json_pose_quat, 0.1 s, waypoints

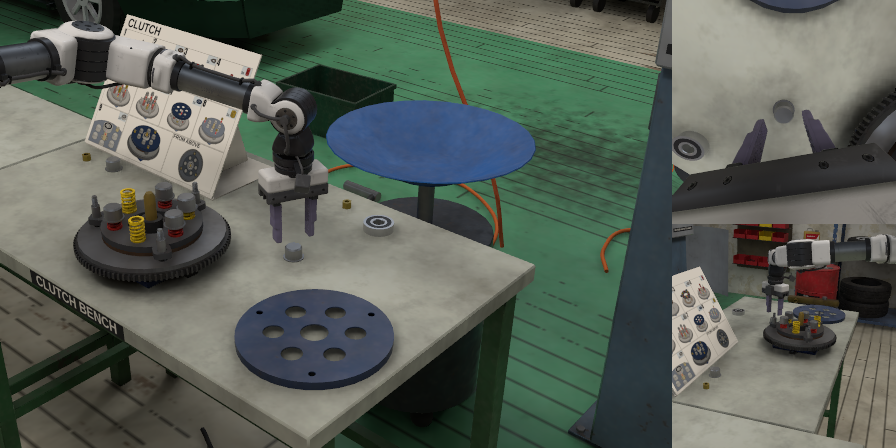R 802 -94 53, -1 0 -100, -99 16 1, 50. Base. Camera 63 -1258 820, 51 71 -48, 82 -57 1
{"arm": {"position": [0.802, -0.094, 0.053], "rotation": [0.003, 0.646, -0.763, -0.003], "gripper": 0.050}, "base": [0.000, 0.000, 0.000]}

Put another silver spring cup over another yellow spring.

{"arm": {"position": [0.803, -0.094, 0.050], "rotation": [0.001, 0.646, -0.763, 0.000]}, "base": [-0.001, 0.000, 0.000]}
